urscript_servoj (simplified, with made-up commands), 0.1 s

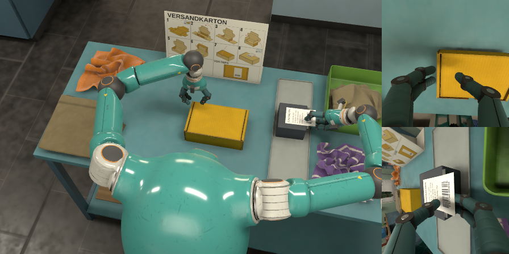R joints 44 76 -44 76 -50 62 -96, 507 -363 888, 23 67 -70, 3 -73 -69, 18, tips 0 -18 145, 12 17 147, -12 18 146. L joints 82 40 -60 90 -100 97 -25, 487 89 933, 0 1 -100, 0 -100 -1, 36, tips 0 27 146, 12 -26 147, -12 -26 147. Torso joints 477. Base. Camera -466 -176 2287, 52 16 -84, 22 -97 -5
right: servoj([0.7763, 1.3335, -0.7726, 1.3261, -0.8707, 1.0862, -1.6758])
right: rq_move(218)
right: set_thumb([0.000, -0.018, 0.145])
right: set_index([0.012, 0.017, 0.147])
right: set_middle([-0.012, 0.018, 0.146])
left: servoj([1.4253, 0.6967, -1.0510, 1.5795, -1.7395, 1.6975, -0.4398])
left: rq_move(181)
left: set_thumb([0.000, 0.027, 0.146])
left: set_index([0.012, -0.026, 0.147])
left: set_middle([-0.012, -0.026, 0.147])
set_torso([0.477])
set_base([0.000, 0.000, 0.0000])

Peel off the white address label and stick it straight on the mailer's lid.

right: servoj([0.7789, 1.3407, -0.7695, 1.3301, -0.8677, 1.0916, -1.6711])
right: rq_move(233)
right: set_thumb([0.000, -0.014, 0.145])
right: set_index([0.012, 0.012, 0.147])
right: set_middle([-0.012, 0.014, 0.146])
left: set_thumb([0.000, 0.027, 0.145])
